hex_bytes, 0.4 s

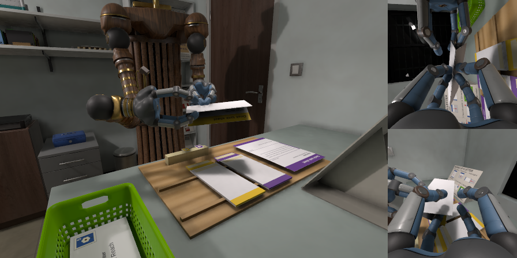R -6 86 583, 100 1 5, 3 67 -74, 41, tips 0 -30 179, 30 0 179, 0 31 179, -33 1 177. L 36 94 677, 3 17 -98, -71 70 10, 15, tips 0 23 175, 10 0 178, 1 -11 178, -17 4 172. Base. Camera 330, -1 26 96, 100 2 0

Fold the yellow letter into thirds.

8AF8FD6B583A7C4822C9C80080080080080080080080080081C7F98137FB7FF804800800800FFF8008008008008008008008008007F780C806800800800
